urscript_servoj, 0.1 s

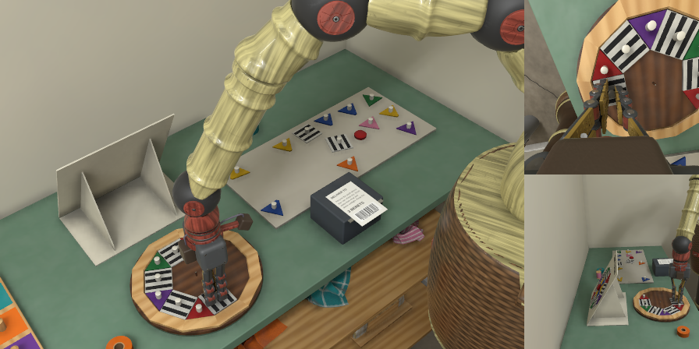R joints -33 39 36 79 0 27 -30, 530 323 42, 0 0 -100, 88 -47 0, 11. Torso joints 369. Camera -24 866 1066, 44 -58 -68, -82 -57 -5
servoj([-0.5716, 0.6724, 0.6297, 1.3722, 0.0063, 0.4635, -0.5195])
rq_move(234)
set_torso([0.369])

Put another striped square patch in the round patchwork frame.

servoj([-0.5746, 0.6931, 0.5875, 1.4073, 0.0033, 0.4455, -0.5133])
rq_move(209)
